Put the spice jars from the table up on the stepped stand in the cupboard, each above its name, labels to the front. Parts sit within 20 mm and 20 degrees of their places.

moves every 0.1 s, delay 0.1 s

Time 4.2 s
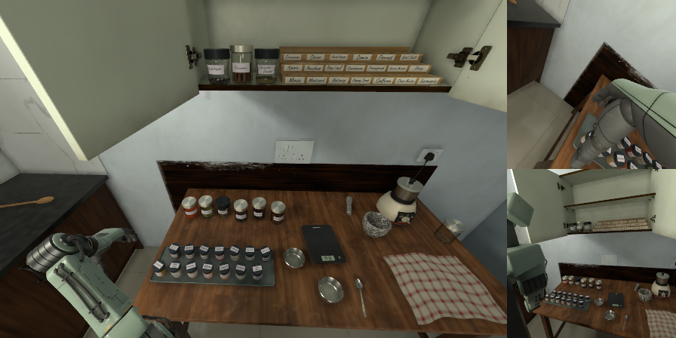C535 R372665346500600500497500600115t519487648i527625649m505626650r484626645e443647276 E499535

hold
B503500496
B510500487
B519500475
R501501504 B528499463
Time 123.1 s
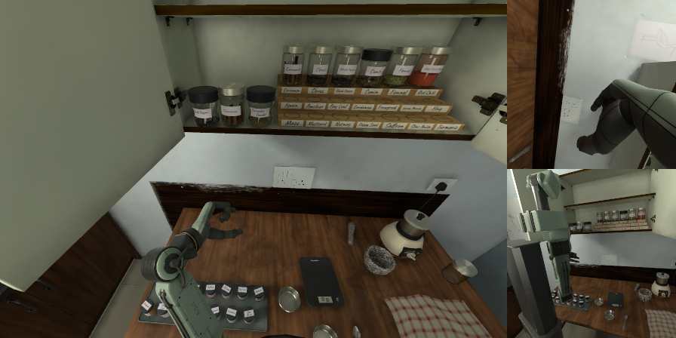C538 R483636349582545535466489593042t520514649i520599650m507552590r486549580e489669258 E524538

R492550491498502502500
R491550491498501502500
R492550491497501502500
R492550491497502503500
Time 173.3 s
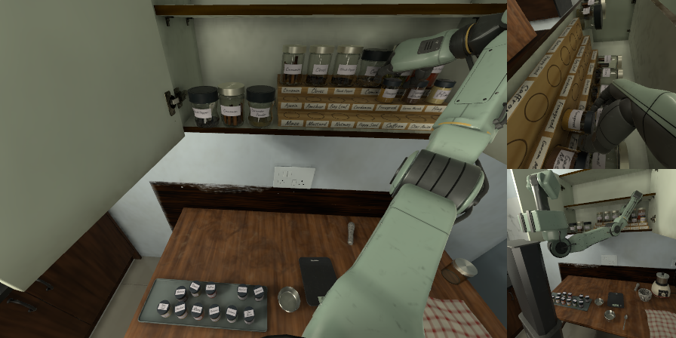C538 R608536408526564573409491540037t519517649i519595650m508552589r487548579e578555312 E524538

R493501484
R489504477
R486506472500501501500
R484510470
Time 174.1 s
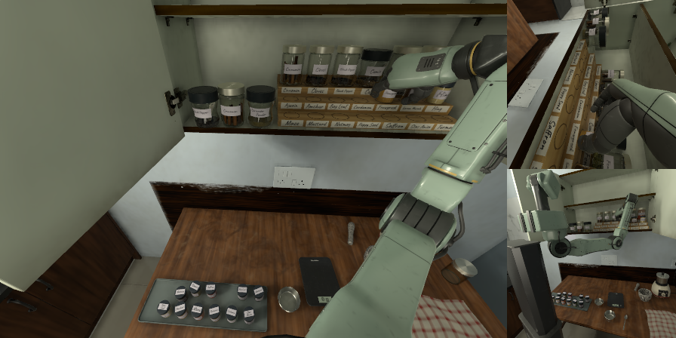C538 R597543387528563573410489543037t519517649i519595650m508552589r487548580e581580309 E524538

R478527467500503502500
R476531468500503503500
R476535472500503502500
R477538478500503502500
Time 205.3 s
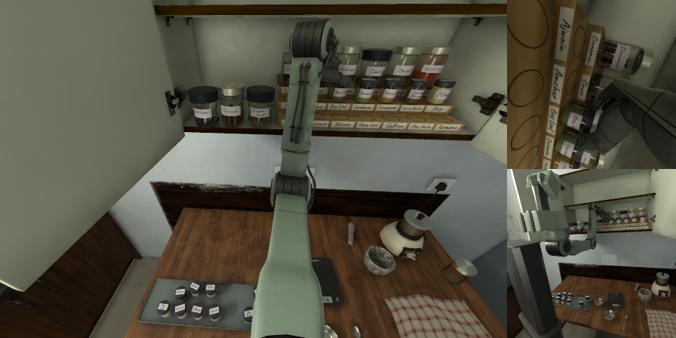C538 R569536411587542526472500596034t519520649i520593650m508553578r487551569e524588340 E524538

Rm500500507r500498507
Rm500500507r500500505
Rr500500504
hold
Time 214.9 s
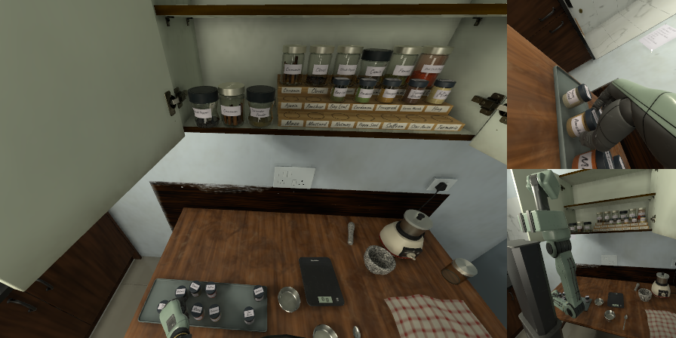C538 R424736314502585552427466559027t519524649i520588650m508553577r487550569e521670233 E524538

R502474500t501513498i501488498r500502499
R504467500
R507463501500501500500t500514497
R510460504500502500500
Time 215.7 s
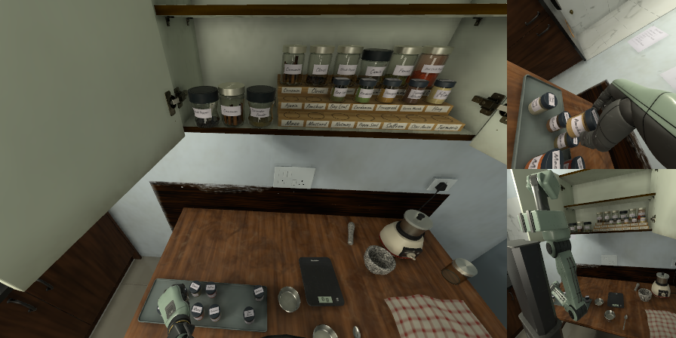C538 R431707318503586551428466561027t520524649i520588650m508554576r487552568e527668227 E524538

R527458522500503499500t501522495i502480496
R527459523500503499500i503480496
R528460524t501520496i503481496
R529461526501502499500t501519496i503482496
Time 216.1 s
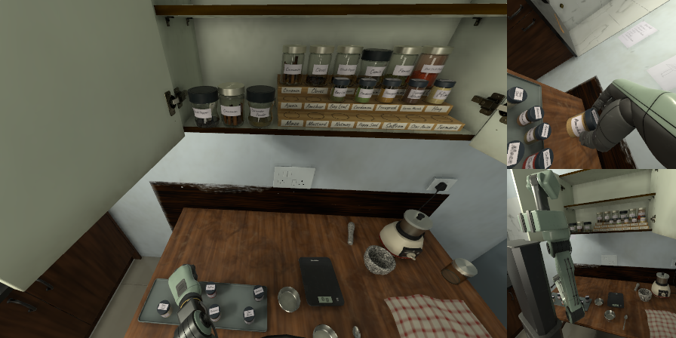C538 R443688327505586551431466564026t520525649i519587650m508554576r487552568e524668223 E524538

R530462527t501518497i502483497
R531463527500502499500t501517497i502484497
R532466527500501500500
R532468527500500500500t501515497i502486497
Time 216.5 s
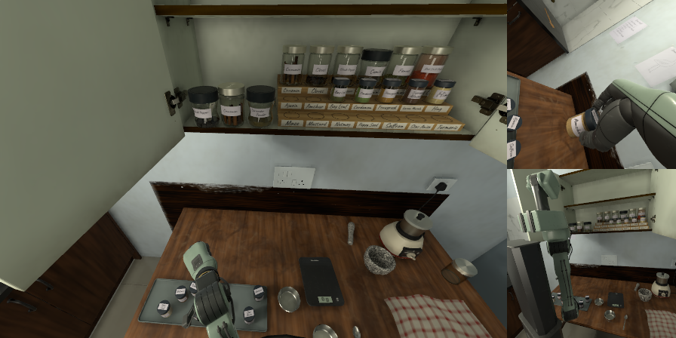C538 R456671338507586551432466565027t520525649i519587650m508554576r487552568e514670226 E524538

R533468527500499500500i502487497
R534466527500499500500t501514498i502487498
R535466526500499500500t500515497
R535465524t500518496i502484497
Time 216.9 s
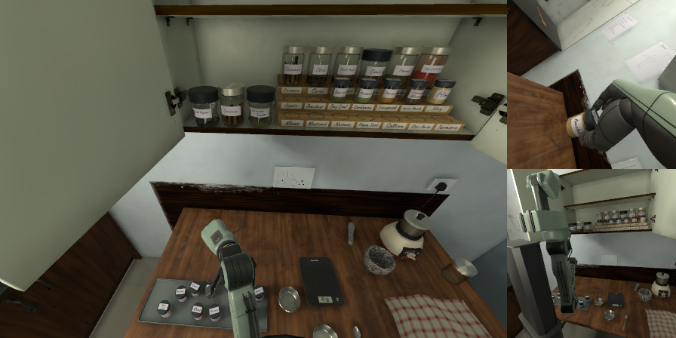C538 R470657350505586551431466564027t520524649i520587650m508554576r487552568e506671240 E524538

R535464521499499500500t500517496
R535462518t501516497i502485497
R536460514
R535459511501500499500
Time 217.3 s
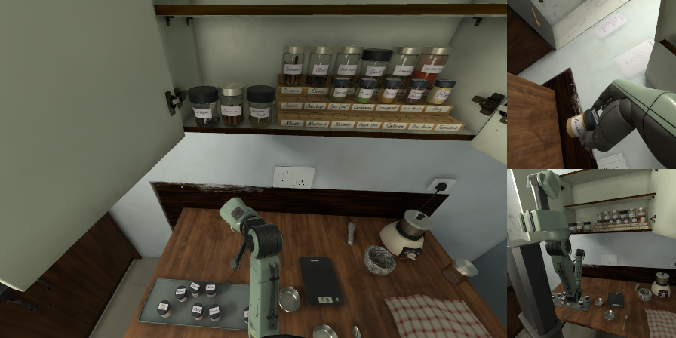C538 R486641359503586551430466562026t519525649i519587650m508554576r487552568e506669263 E524538

R535459509
R535458507501500500500
R535458506501499501500
R535458505501499501500
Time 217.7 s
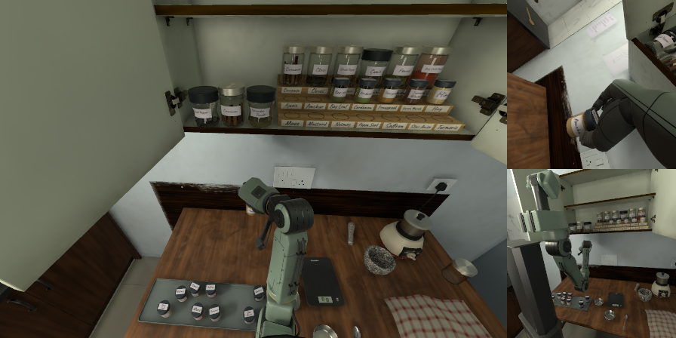C538 R501622364504585553429465561026t520525649i520587650m508554576r487552568e516661284 E524538

R535459505502499501500
R535458505503498502500
R534457505503498502500
R533456504503498502500
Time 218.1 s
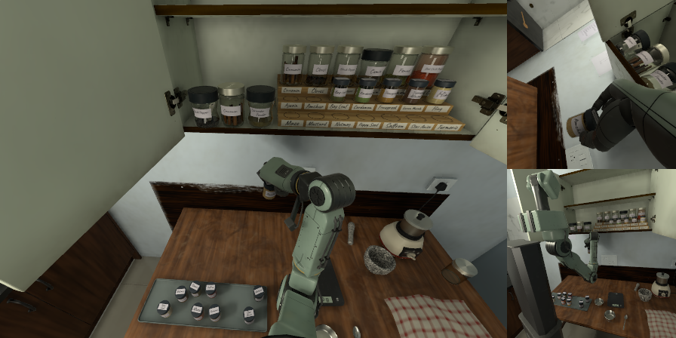C538 R517604366500583555428462558026t520525649i520587650m508554576r487552568e532649299 E524538

R531456503503499502500
R530454502503499502500
R527453501502499502500
R525453500502500502500
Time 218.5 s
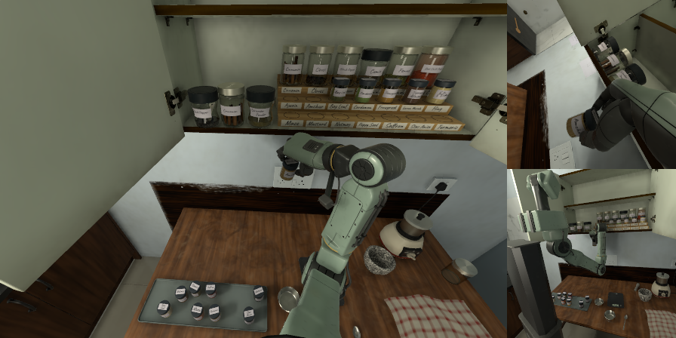C538 R530584368496581559428457555026t520525649i520587650m508554576r487552568e549633307 E524538

R522454501
R519456502502501501500
R515463503501502501500
R510471504
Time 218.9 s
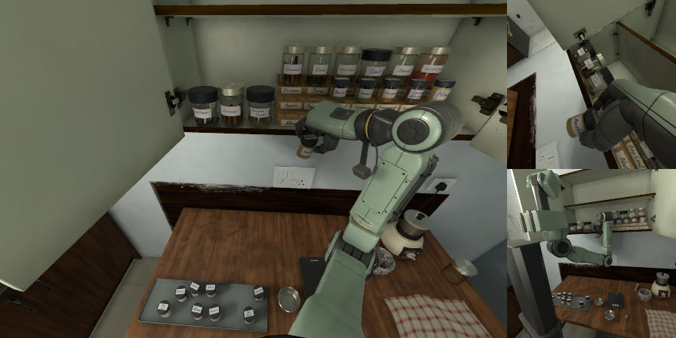C538 R540564368494580560429454554026t520525649i520587650m508554576r487552568e562615312 E524538

R505483503501501500500
R502494501501501500500
R500500500
hold
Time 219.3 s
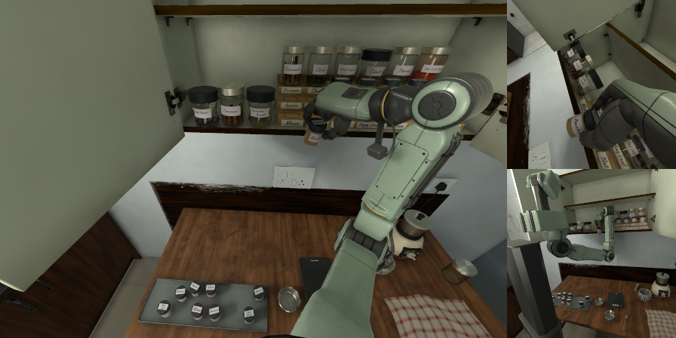C538 R543556369495579561430454555026t520525649i520587650m508554576r487552568e566607314 E524538

hold
hold
hold
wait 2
R503490502500501500500
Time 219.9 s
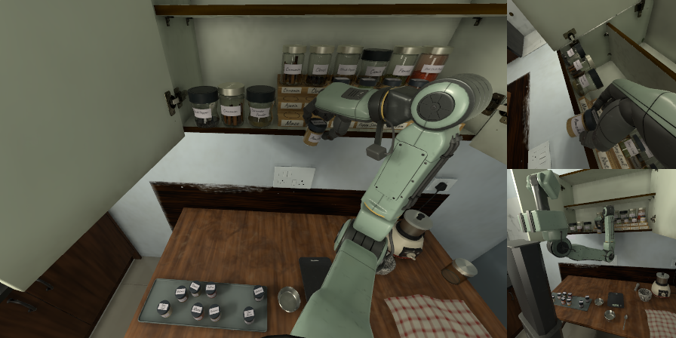C538 R543556369495579561431453555026t520525649i520587650m508554576r487552568e566608314 E524538

R507480507500502500500
R509473513500504500500
R509470520500505500500
R507471527499506499500
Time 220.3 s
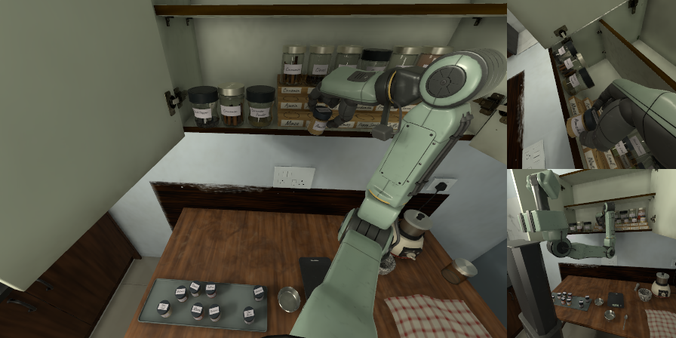C538 R546547374497579561433453558026t520525649i520587650m508554576r487552568e567600316 E524538

R506474532499508499500
R504478538499509498500
R503481543498511497500
R501485543497511497500
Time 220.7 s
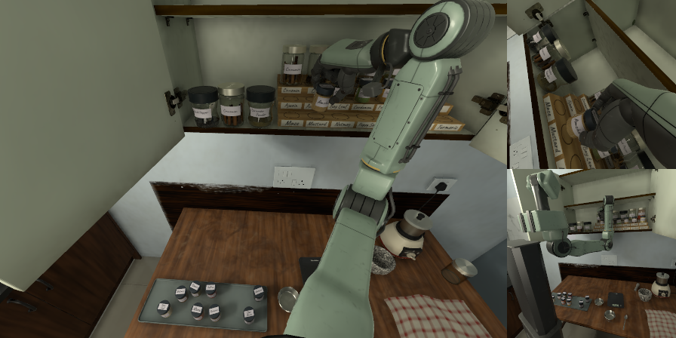C538 R550536389506581558439457567026t520525649i520587650m508554576r487552568e562587324 E524538

R500490540497510497500
R499495535498509497500
R500499530498507498500
R501504524498505498500
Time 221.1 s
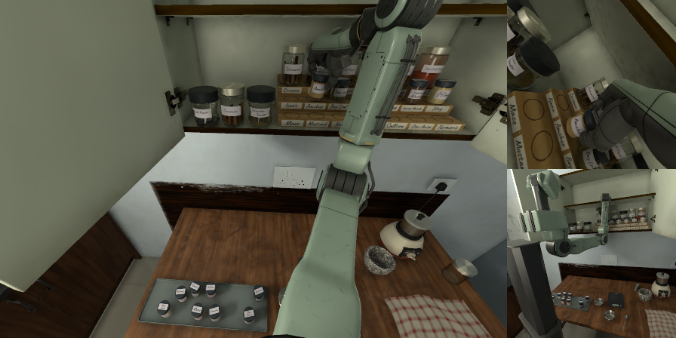C538 R550533405516584552448463577026t520525649i520587650m508554576r487552568e552577332 E524538

R501509518498504498500
R500512511
R500512505
R500507501
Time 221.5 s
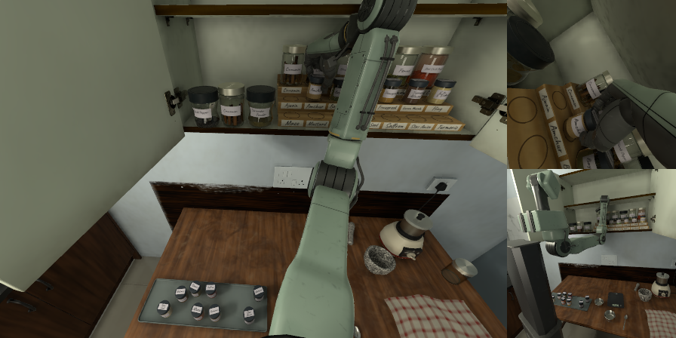C538 R551537412519585548451466580026t520525649i520587650m508554576r487552568e547576334 E524538

hold
R500501500
hold
Rt501512498i502488498
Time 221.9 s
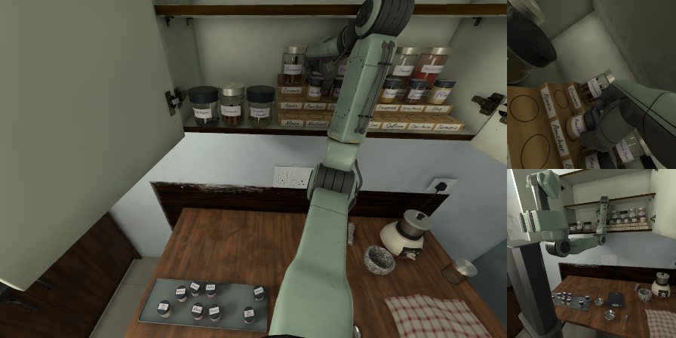C538 R550538412520585549451465580026t519525649i520588650m508554576r487552568e547578334 E524538

Rt500504499i500496499
Rt500499500i500501500
hold
Rt500499500
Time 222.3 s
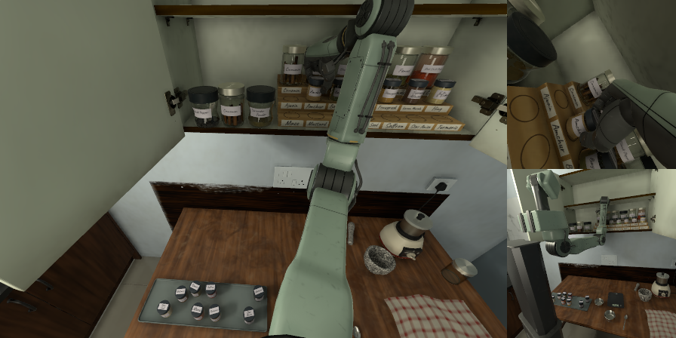C538 R550538412520585549451466580029t519524648i519589650m508554576r487552568e546578334 E524538

Ri500501500
Rt501497500i500502500
Rt501492500i500507500m500499504r500498503
Rt501492500i500508500m500499507r500497507
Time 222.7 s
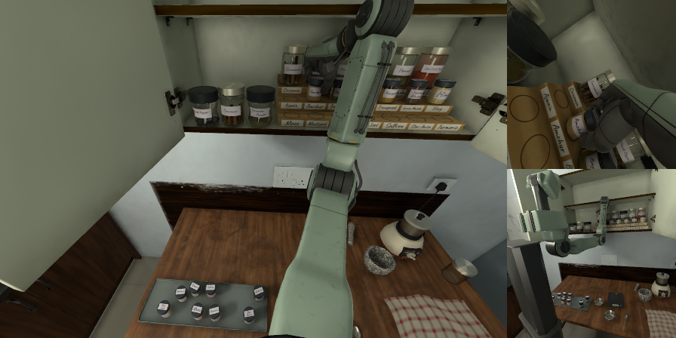C538 R550538412520585549451466580032t519522649i519591650m508554576r487552568e547578334 E524538

Rt500495500i500505500m500500507r500497508
Ri500501500m500500507r500499507
Rm499500507r500500505
Rr500500503
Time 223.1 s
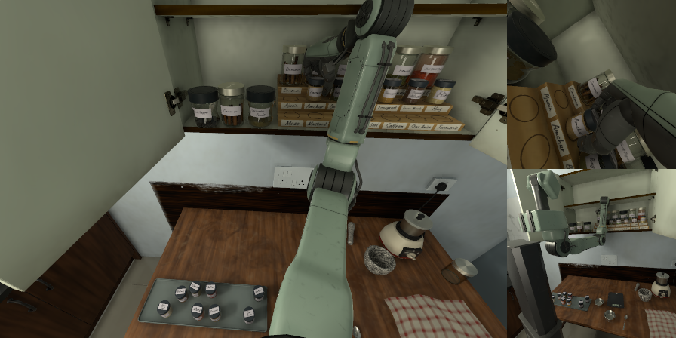C538 R550538412520585549451465580041t519515649i519597650m508553585r487549577e547578334 E524538

Rm500500503r500500502
hold
Rm500500501
hold
R499500499
R494500495
R487500491
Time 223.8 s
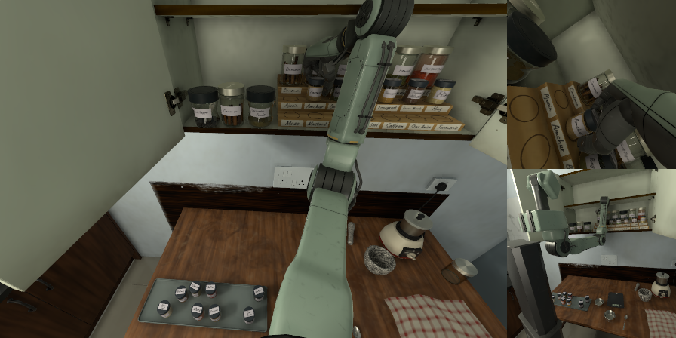C538 R550538412520585549451465580041t519515649i519597650m508553590r487549579e546578334 E524538

R481501485502499501500
R478503478504498502500
R479508470506497502500
R481515463508496503500
